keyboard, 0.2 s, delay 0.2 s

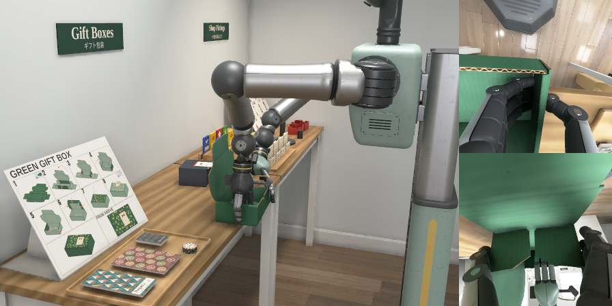R 84 594 1710, -21 71 -67, 95 0 -31, 126, tips 0 -83 140, 23 78 144, 0 79 143, -23 81 143. L 43 604 1515, -2 99 -10, -25 -10 -96, 4, tips 0 12 142, 23 -9 145, 0 -9 144, -23 -9 144. Base. Camera 1408, 0 25 97, 100 -2 0

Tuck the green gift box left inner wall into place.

L> k5 j1 x4
